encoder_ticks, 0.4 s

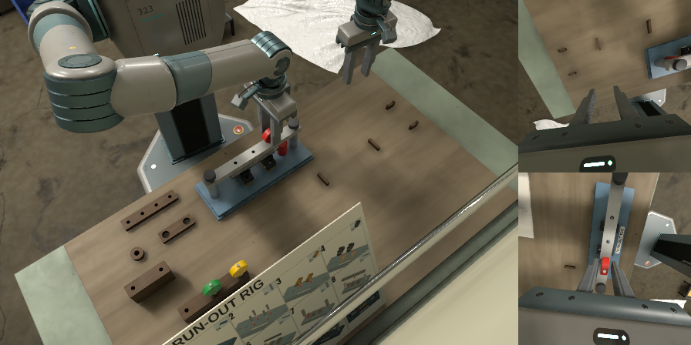R joints 113 2 -105 110 -72 70 2, 437 100 147, 0 0 -100, -99 -16 0, 31. L joints 87 74 -69 137 102 -103 -117, 393 370 176, 0 0 -100, 0 -100 0, 43. Torso joints 635. Base. Camera 959 -162 977, -46 20 -87, 45 89 -4
3337,2069,858,3297,1232,2845,2075,31,3039,2896,1260,3602,3213,876,721,43,635,0,0,2048

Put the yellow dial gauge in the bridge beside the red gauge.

3372,2098,902,3275,1288,2899,2030,31,3039,2895,1260,3602,3213,876,721,43,635,0,0,2048
